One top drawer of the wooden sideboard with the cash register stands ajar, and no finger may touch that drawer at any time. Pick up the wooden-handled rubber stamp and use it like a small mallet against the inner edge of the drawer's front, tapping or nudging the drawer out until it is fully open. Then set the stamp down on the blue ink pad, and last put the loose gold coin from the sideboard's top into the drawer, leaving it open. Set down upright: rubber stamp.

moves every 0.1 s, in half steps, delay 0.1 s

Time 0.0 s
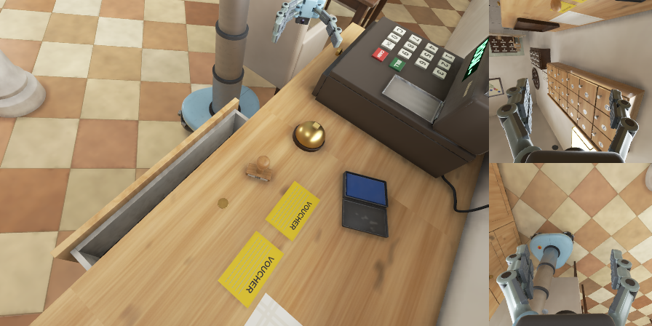C562 R382582433499600500422499563104e429552492 L544574361490512401599498490104e608547468

hold
L499498496501496507500
L500494489504492521495
L497490475510484544500
L497486460514474568490
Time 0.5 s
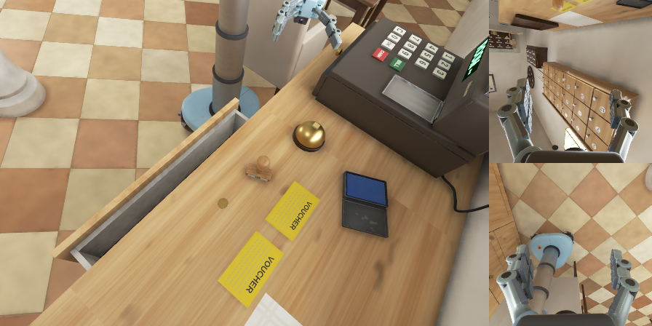C562 R382582433499600500422499563104e429552492 L544573358494514401599514496099e607548465

L494486449518466583500
L491490443520462591496
L487494442523460591500
L486500443524458592495
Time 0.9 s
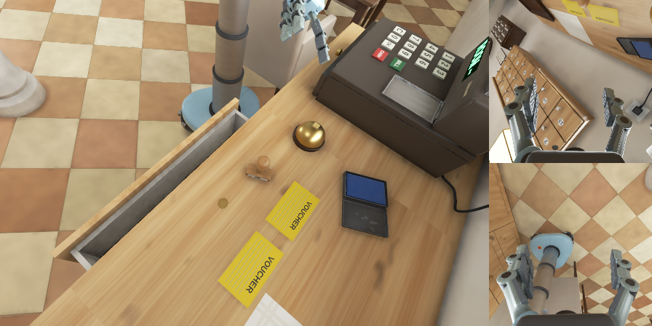C562 R382582433499600500422499563104e429552492 L542571347506529404570567525090e600554452

L483502443527454589500
L480506443528452588495
L477506443531450585500
L479510445534446582495
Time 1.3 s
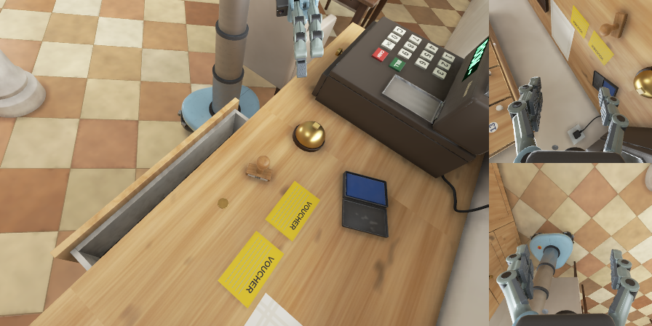C562 R382582433499600500422499563104e429552492 L538573335511553416506584554080e593555432

L482510445537442579500
L483510446540440576495
L484510448541438572500
L484510453544436569496
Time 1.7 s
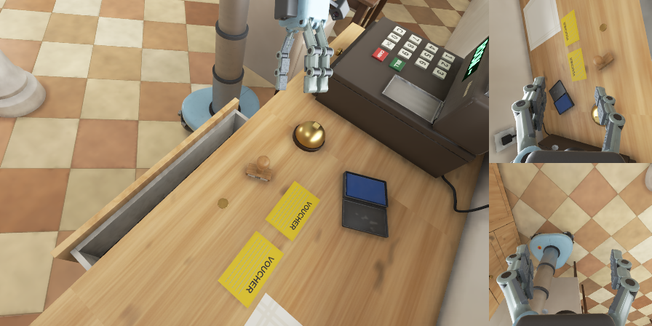C562 R382582433499600500422499563104e429552492 L534575323506579439441552562071e587549412

L484512456544436566500
L483512460542438562500
L484510467535448552500
L487506479525464537500
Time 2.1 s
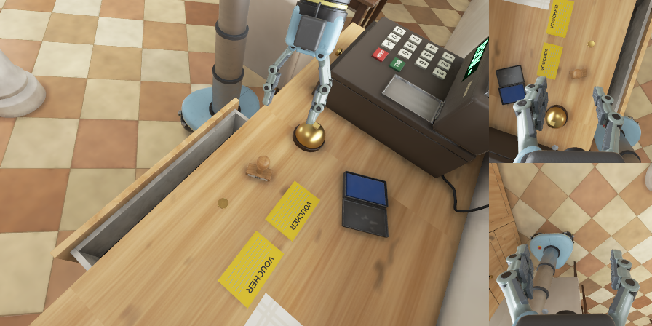C562 R382582433499600500422499563104e429552492 L530578315489593465407502536067e581541399

L493502490513480521500
L497500497
hold
hold
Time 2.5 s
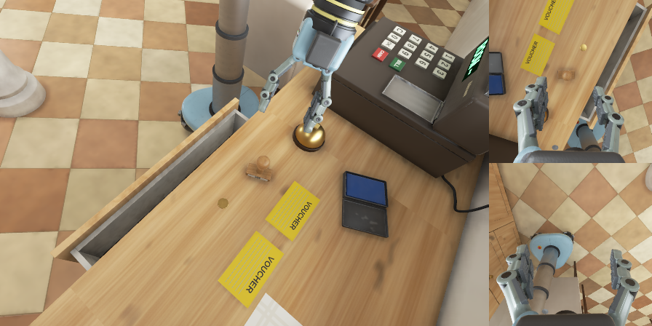C562 R382582433499600500422499563104e429552492 L530578313483594470404491527067e581540397

hold
R500504500 L499504501
R500516500e500516500 L500516503e500516500
R500532500e500534500 L501532501e501532499
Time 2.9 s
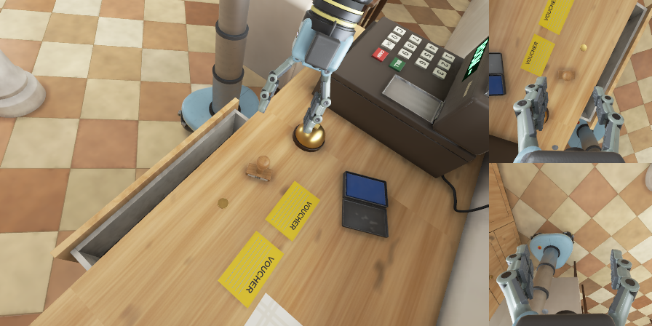C562 R381583433499600500422499563104e429553492 L529579313483594470404492527067e581541397

R500546500e501546501 L501546501e500544500
R500554500e503548503 L500554500e499546501
R501552501e503546503 L500552500e499546501
R500544503e501546501 L499544501e499544499
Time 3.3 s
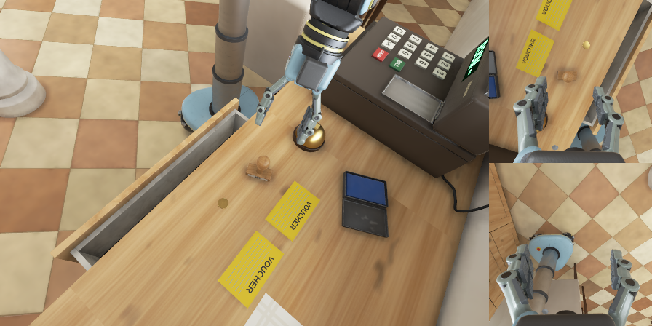C562 R382593433499600500422499563104e429560492 L530589313483594470404492528067e581548397

R500542500e500544500 L500540500e500542497
R500544500e500544500 L500542500e501542499
R500544500e500544500 L500542500e501542499
R501542501e500544500 L501540501e501542499
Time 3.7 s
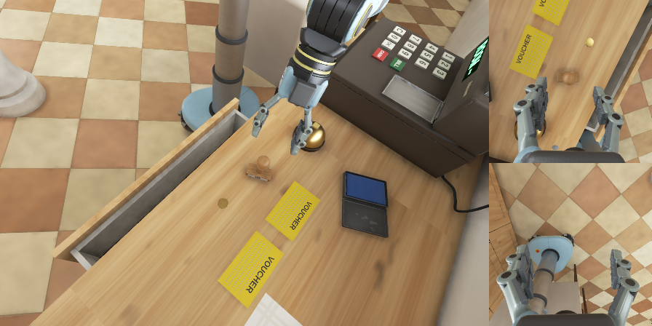C562 R382602433499600500422499563104e429570492 L529598313483594470404492528067e581557398

R500540503e500544500 L501540501e501542499
R501534501e499542499 L500532503e503540497
R500520500e497530497 L499518501e501528496
hold
